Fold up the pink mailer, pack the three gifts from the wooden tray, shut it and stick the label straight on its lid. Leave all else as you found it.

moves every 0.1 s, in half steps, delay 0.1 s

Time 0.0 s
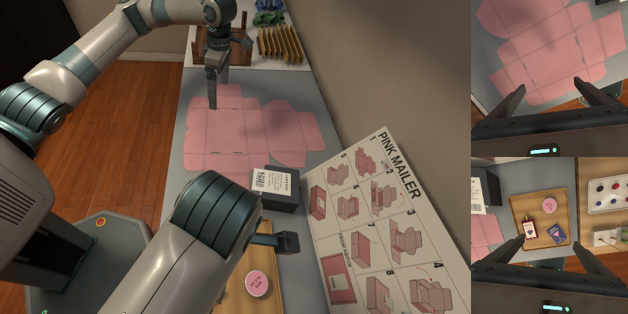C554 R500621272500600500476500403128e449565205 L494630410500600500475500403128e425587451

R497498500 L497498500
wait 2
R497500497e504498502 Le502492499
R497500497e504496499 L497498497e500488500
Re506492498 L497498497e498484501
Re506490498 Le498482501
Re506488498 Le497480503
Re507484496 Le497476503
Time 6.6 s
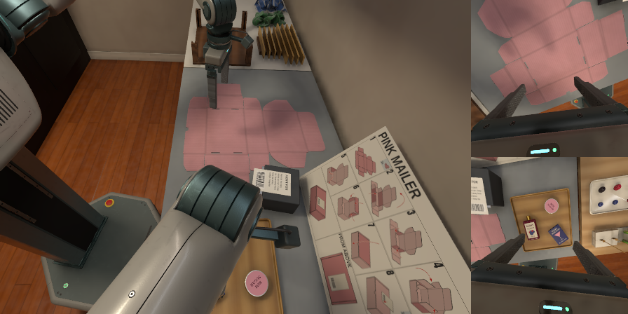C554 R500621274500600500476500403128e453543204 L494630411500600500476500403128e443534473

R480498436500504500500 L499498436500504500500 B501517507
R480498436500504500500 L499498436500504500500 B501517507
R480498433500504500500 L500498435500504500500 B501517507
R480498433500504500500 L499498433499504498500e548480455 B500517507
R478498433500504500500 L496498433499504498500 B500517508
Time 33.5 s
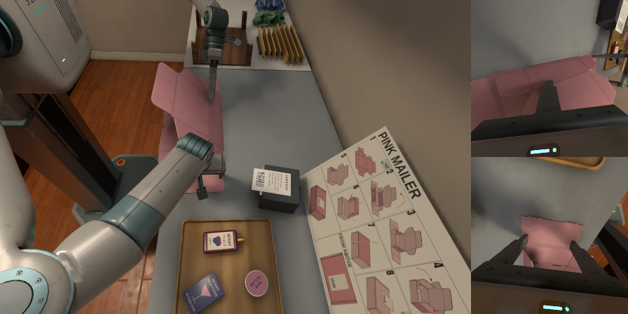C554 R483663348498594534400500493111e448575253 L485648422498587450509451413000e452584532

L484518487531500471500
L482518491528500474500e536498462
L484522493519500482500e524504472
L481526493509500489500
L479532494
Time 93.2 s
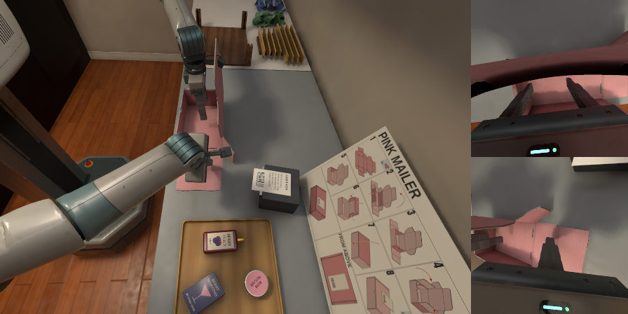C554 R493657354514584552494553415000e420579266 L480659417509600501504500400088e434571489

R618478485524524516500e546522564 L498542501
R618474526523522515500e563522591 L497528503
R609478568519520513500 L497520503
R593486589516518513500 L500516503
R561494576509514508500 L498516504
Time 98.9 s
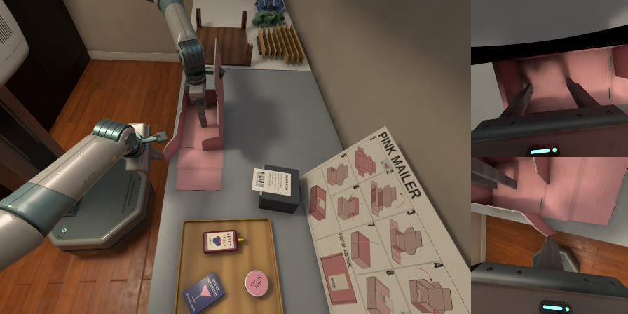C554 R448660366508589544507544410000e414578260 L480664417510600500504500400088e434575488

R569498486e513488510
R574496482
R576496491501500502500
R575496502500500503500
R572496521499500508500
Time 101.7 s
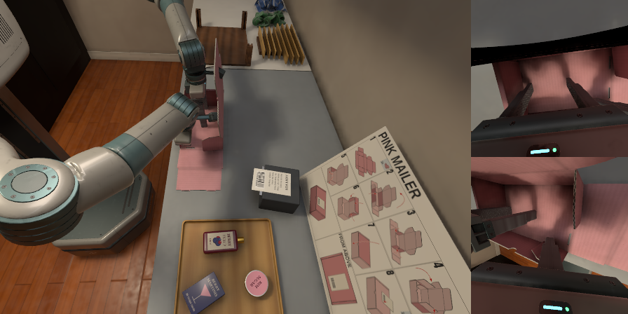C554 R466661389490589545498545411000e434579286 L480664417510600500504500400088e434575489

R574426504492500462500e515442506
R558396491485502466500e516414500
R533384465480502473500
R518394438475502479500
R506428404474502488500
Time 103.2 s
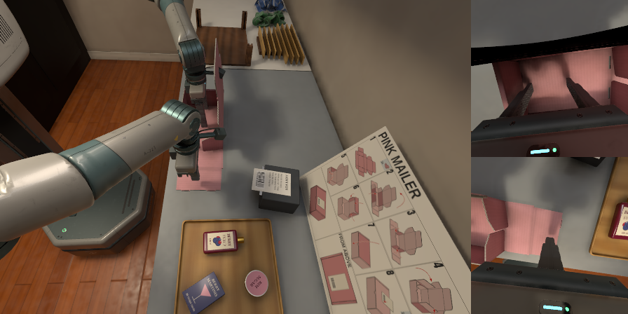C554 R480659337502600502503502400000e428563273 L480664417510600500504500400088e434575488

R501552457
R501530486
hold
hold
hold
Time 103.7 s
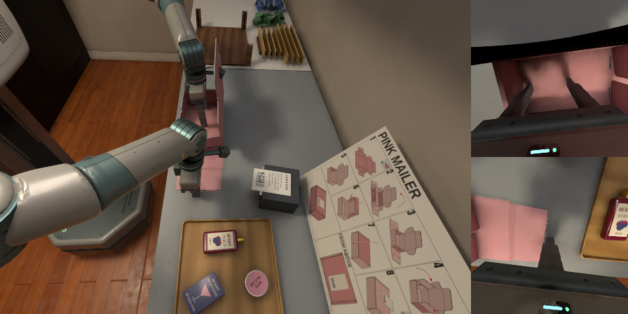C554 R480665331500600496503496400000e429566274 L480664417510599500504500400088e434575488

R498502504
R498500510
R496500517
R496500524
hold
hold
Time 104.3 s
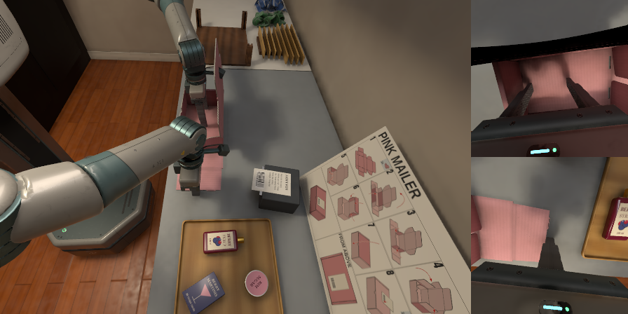C554 R480665333500600496502496400000e430566275 L480664417510600500504500400088e434575488

R497490513503500500500e503494503
R497478513507500499500e498486494
R499458517518500500500
R498438523528498500500
R498426535540498501500
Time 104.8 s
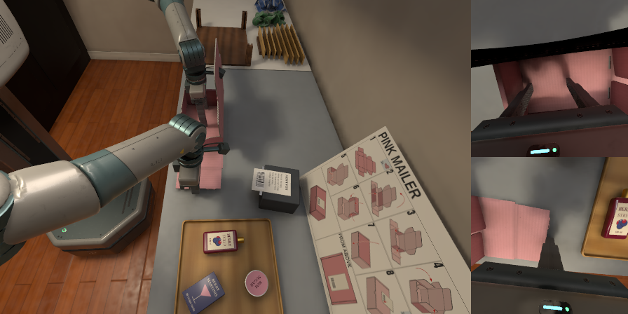C554 R480662333500600500502500400000e429565274 L480664417510600500504500400088e434574489

R499422545547500500500
R498434557550500497500
R498452567549498493500
R498466572542498488500
R498476572534498487500
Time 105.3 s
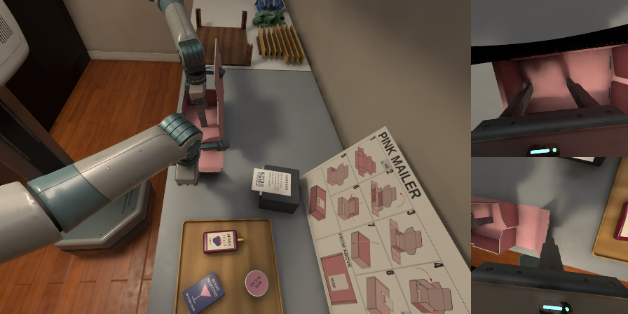C554 R479648343502595531503531405000e421564263 L480664417510599500504500400088e434575489

R498488554522500492500
R499496533
Re501502502
R499502508
R500502506502500499500
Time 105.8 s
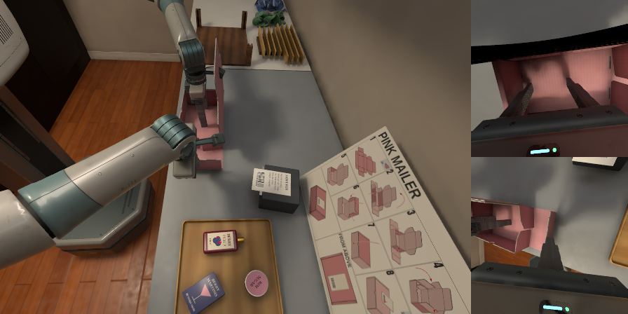C554 R479646350505591540505540408000e419566262 L480664417510599500504500400088e434575489

hold
hold
R499486533508498494500
R499470561514498488524
R500466581518498485500
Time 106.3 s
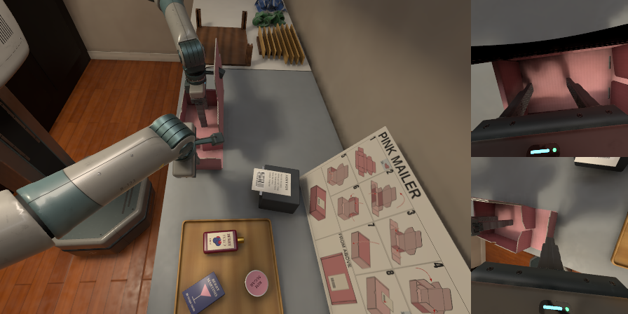C554 R479645353507590543506543410009e419566262 L480664417510600500504500400088e434575489

R500474584517498483540
R503490578511498483528e517510520
R504502573506500485529e524510529
R503512568504500489500e530508535
R500518568503500495505
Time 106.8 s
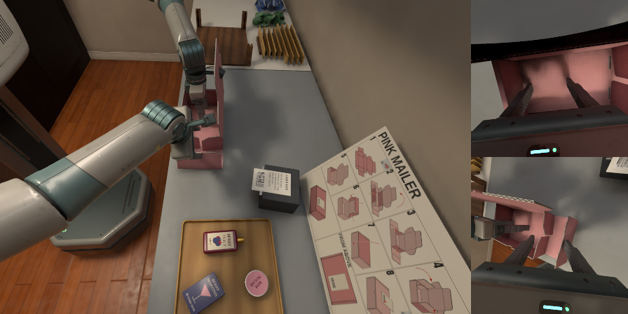C554 R480643368516585550512548413079e422568266 L480664417510599500504500400088e434575489

R491518570
R484514568499500498482
R484512558489502499500
R490514545477506501487
R498518528464508501500
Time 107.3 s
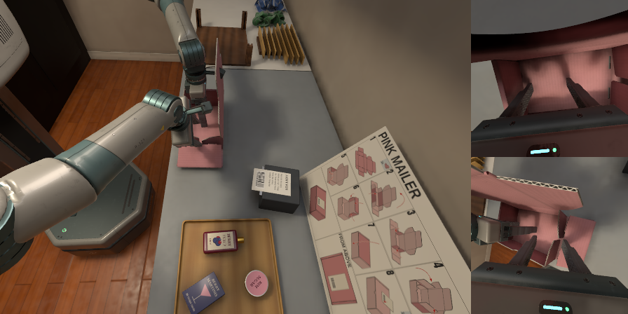C554 R478646380517587546512545411055e429569275 L480664417510600500504500400088e434575489

R501524517456510500500
R504532507451510497500
R503542500449512496495e556476607
R499552496450512490500e548492604
R495556491455512483494e540500597
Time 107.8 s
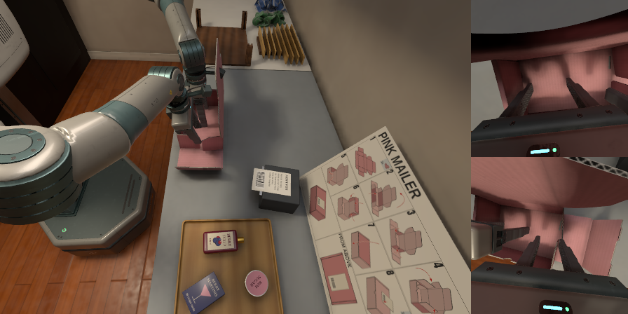C554 R478653382521597515505515401050e440565293 L480664417510600500504500400088e434575488

R488542486468508474500e522512560
R486518480481506469483
R487498475494502471500
R489490475499500477500
R495492481500500487500
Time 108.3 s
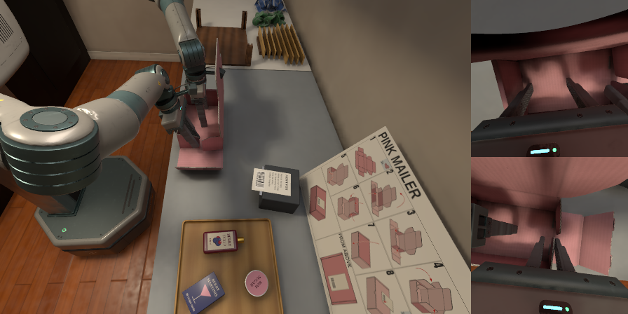C554 R476658378537593501502500400027e442566299 L480664417510599500504500400088e434574488

R497496490
hold
R499498498500500500482
hold
hold
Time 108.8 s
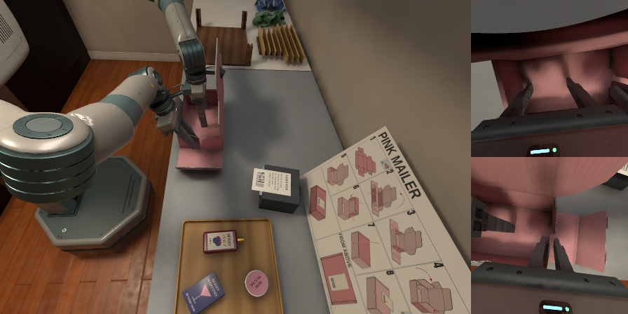C554 R476657377541591501502500400008e441566297 L480664417510599500504500400088e434574488

R498500501
R498502501
R498514501
R500528500
R500538500
R500538500
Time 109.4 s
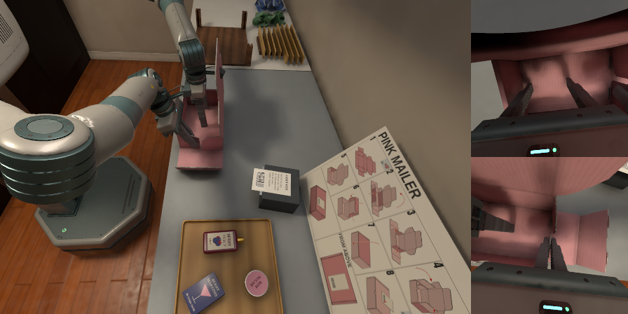C554 R476659377541591501502500400007e441569297 L480664417510599500504500400088e434574488

R500526500
hold
hold
hold
R500500500
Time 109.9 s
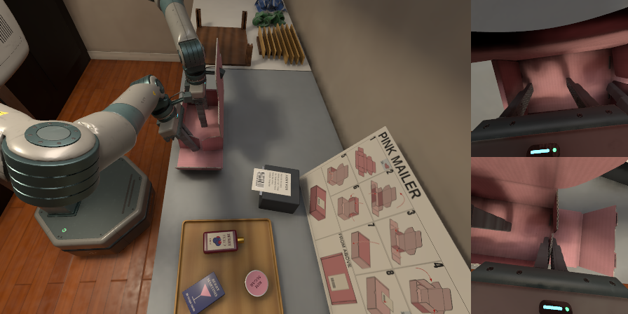C554 R476663377541591501502500400007e441571297 L480664417510599500504500400088e434574488

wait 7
R500500500500500500521
hold
hold
hold
R497492500
R490458498507498502500
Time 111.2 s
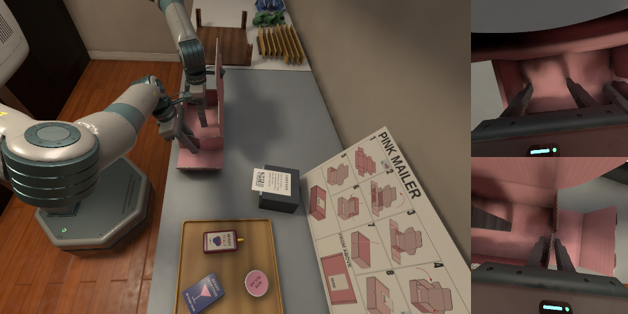C554 R476663377540591501502500400028e441571297 L480664417510599500504500400088e434574488

R486420496514494504506
R485388492518492509500e478430433
R489380481520492515493e469424422
R497396456518492521500e459428414
R505422428516494526491e449446405
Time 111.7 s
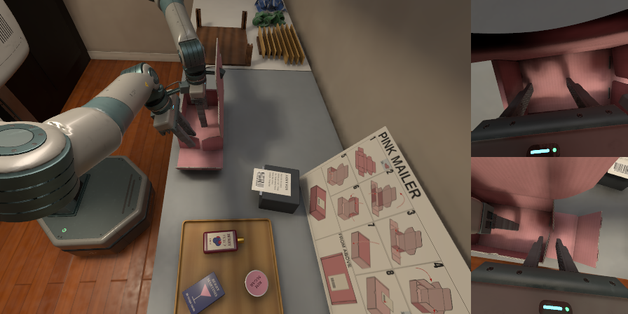C554 R473646374536593511506510401027e436559285 L480664417510599500504500400088e434574488

R511454402513496528500e442464405 Le499510498
R519476385512498529492
R519494377509498529500
R519510380506500529490
R516542403505500527500
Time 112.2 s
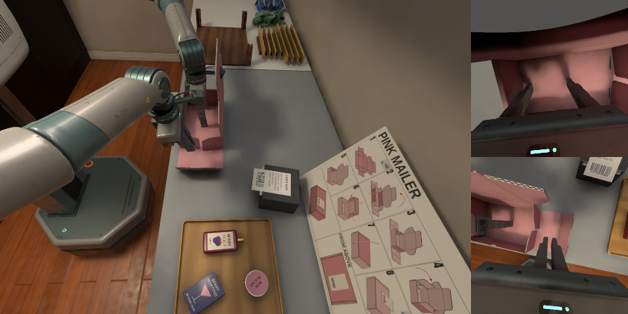C554 R476639354517597520506519402000e424555267 L480664417510599500504500400088e434574488

R513578432502500524500
R510608463501500523500e513554518
R507618486499500517500e524556535
R504602515495500512500e537546550
R501580533491500505500
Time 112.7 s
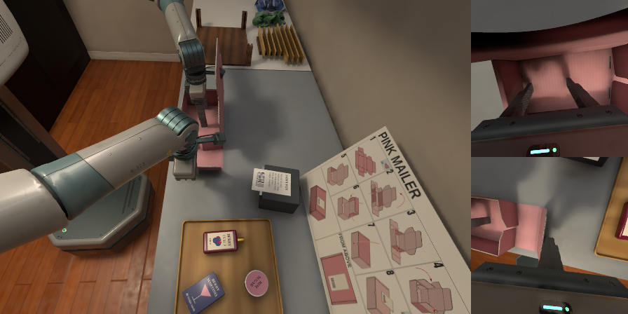C554 R479656343501598521502521402000e426564269 L480664417510599500504500400088e434574488

R500548547487500500500
R498528551487500497500
R499514548
R498508541494500500500
R499502527
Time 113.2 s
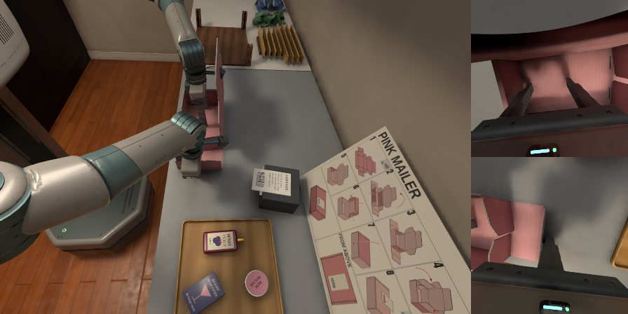C554 R479665351500599514502514401000e432567278 L480664417510600500504500400088e434574488

R500498518500500500500
R499490514503500500500
R499480514507500499500
R499468517512500498500
R500460521517500496500
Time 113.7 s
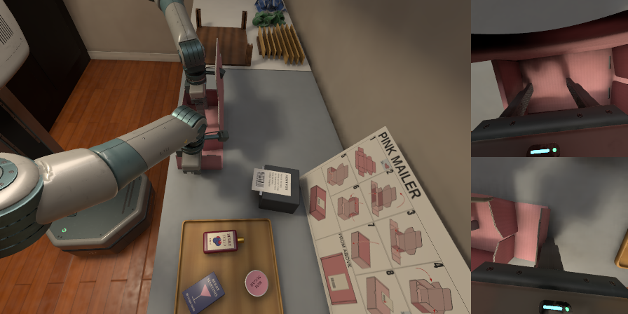C554 R479663352500599514502514401000e432566279 L480664417510600500504500400088e434574489

R499456527522500492500
R499456533528498490500
R498460541531498487500
R499464548533498483500e471506462
R498470557534496482500
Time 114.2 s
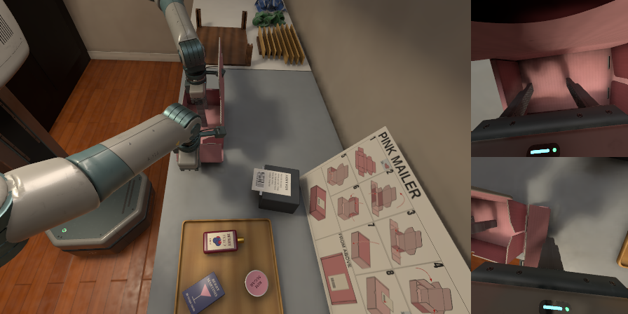C554 R479655356505596528504528404000e427565271 L480664417510599501504500400087e434574489

R497476565534494482500
R497482571536494483500
R497486571535494486500
R499480558532494489500
R499480548528494492500
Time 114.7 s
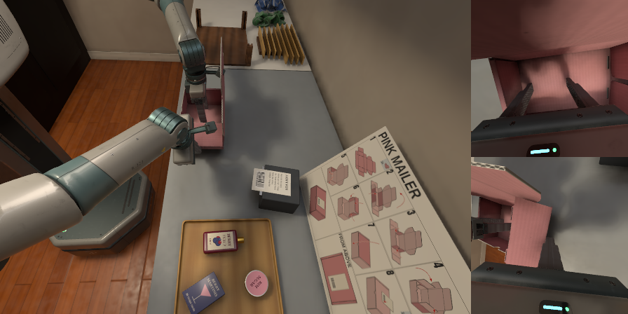C554 R479651368515586549510548413000e423570267 L480664417510600500504500400087e434574489

R498486535519496495500
hold
hold
hold
hold
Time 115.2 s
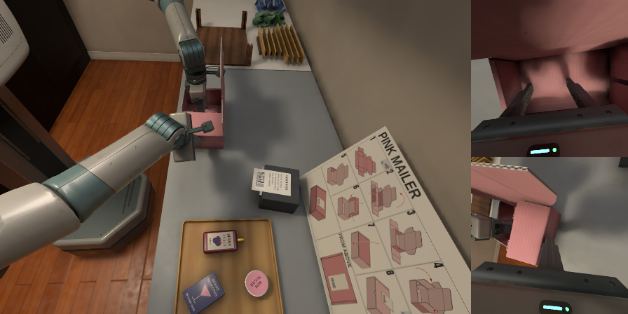C554 R479649373516580557514556418000e422572266 L480664417510599501504500400087e434574489

R500498500503500500515
R502496496508496501500
R504490492518494500500
R505482493524494501500
R503474497526494499509
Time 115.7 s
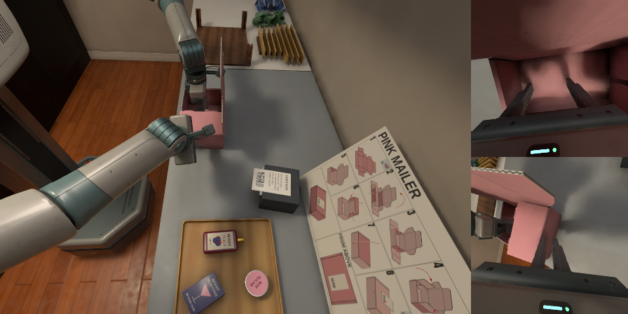C554 R479648372514576564515562423015e419575264 L480664417510599501504500400087e434574489

R497476515518496500500e489514493
R491484533510498499514e508502509
R487488547500500500500
R489490549494502500520
R492490543490502501500
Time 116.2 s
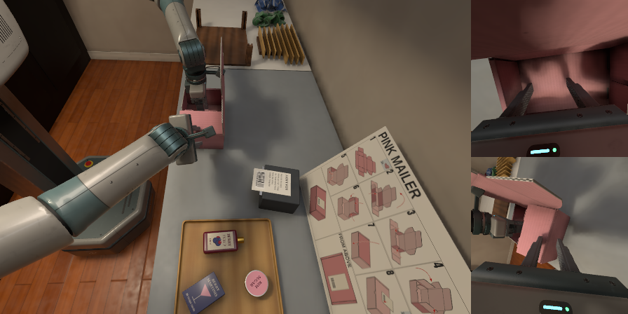C554 R478644377513571569516567427058e420575265 L480664417510599501504500400087e434574489

R497490539489502499509
R499494530489502499500
R500500521489502499492
R500506513480504501500
R501512510469506500496
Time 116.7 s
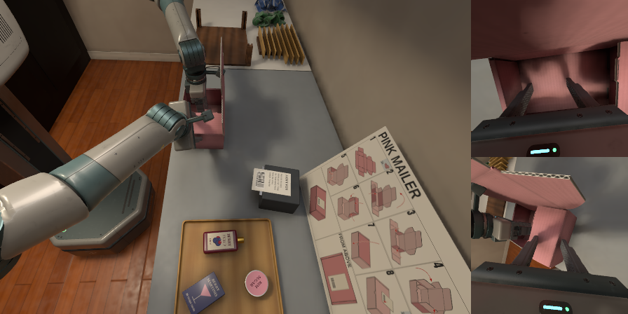C554 R478643383515577562515560422059e425571270 L480664417510599501504500400088e434574489

R500516506460508499500
R501518504455510499500e553452570
R503524503452512499500
R505528503449512498497
R504536502449512498500
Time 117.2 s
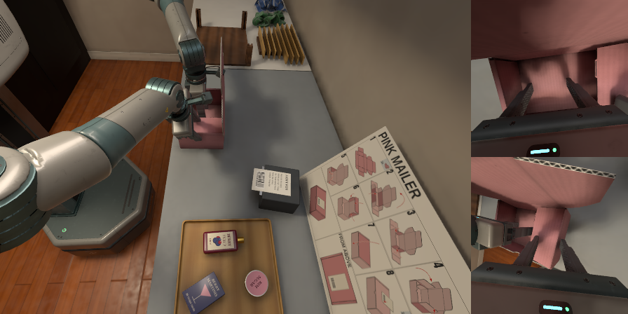C554 R478647383518591536510535407053e435562283 L480664417510599501504500400088e434574489

R503544500448512497496
R500556497450512490500
R495564494455512483493e538508601
R488546486468508474500e523506564
R483528483483504470482e508512525
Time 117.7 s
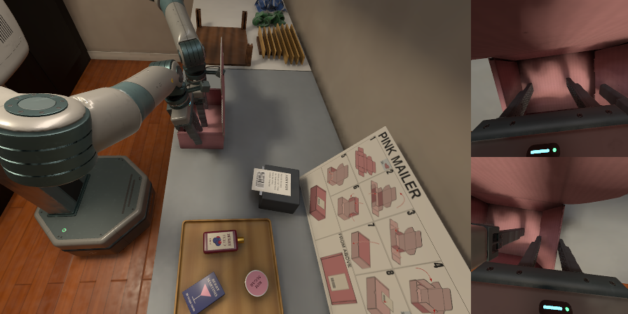C554 R478656382526597506504505400043e443560300 L480664417510599500504500400088e434574488

R485506476492502472500e497510490
R483498480499500480490e493506480
R486496480501500489490
R490496488500500497490
R494496490500500500490
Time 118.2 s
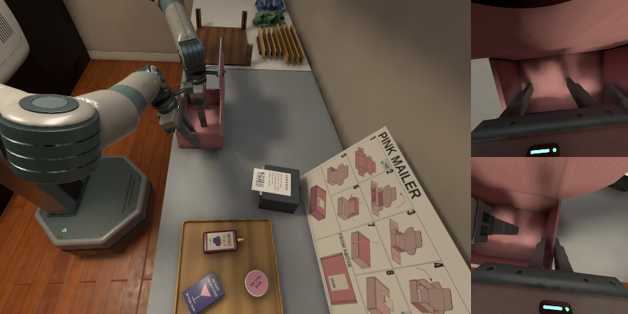C554 R476657379541591501502500400016e443562301 L480664417510600500503500400088e434574488

R495496494498500501492
hold
R496498498498498501500
R496510498
R496524498
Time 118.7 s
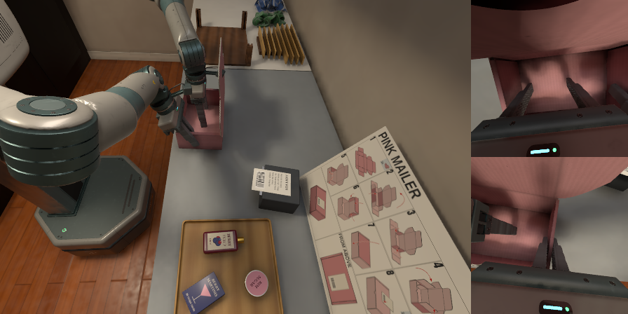C554 R476658378542591501502500400011e443562300 L480664417510600500503500400088e434574488

R496536498
R496546498
R496540498
hold
R497522500
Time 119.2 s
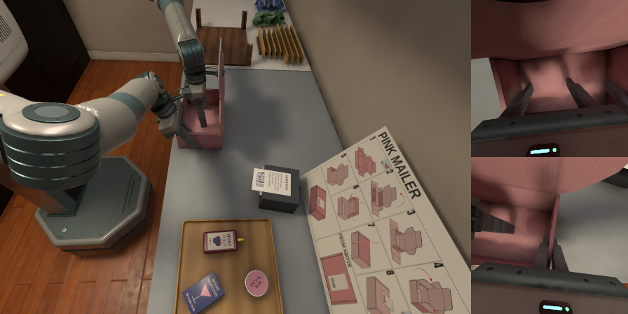C554 R476662378542591500502500400010e443565301 L480664417510599500503500400088e434574488

hold
hold
hold
hold
hold
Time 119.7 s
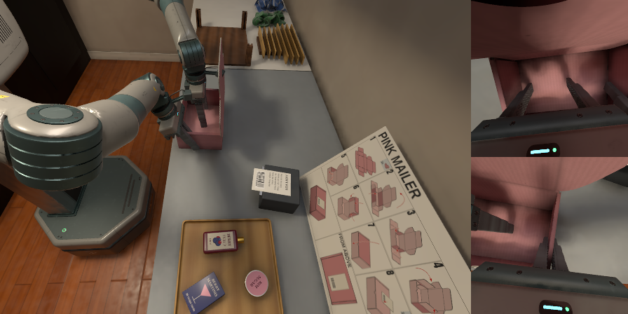C554 R476663378542591500502500400010e443566301 L480664417510600500503500400088e434574488

L502476493488504489472
L504438483477508482460
L510406455465512480468
L511390436460510484469
L513398413458510488500
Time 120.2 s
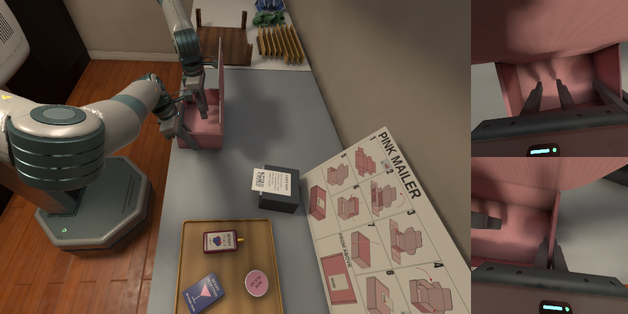C554 R476663378541591500502500400009e443566301 L481653411518597485498486401017e431571496

L518410396459510495491e503494495
L516430382465508498500e514500464
L515448372470506499494e522506439
L511478373479504500500
L510504384484504500500
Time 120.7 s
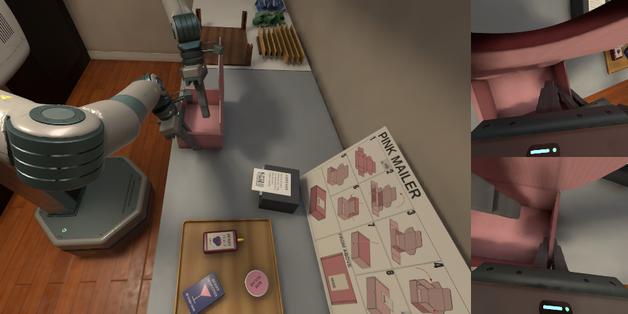C554 R476663378541591500502500400009e443566301 L485640389519591463492464407000e434571490

L506520420
L503524453
L500522482
L498522494
L498522501
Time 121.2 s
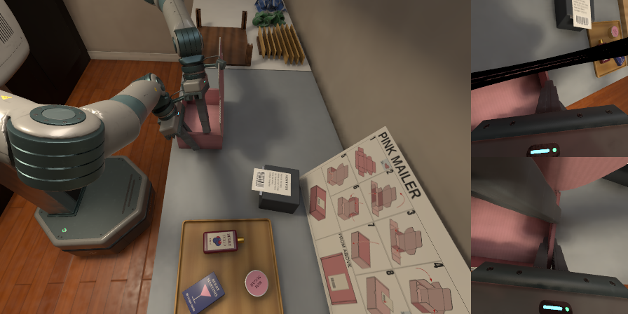C554 R476663378541591501502500400009e443566301 L486643379519589459491460409000e436575482

L498528501
L498534504
L498540504
L498544504
L498546504
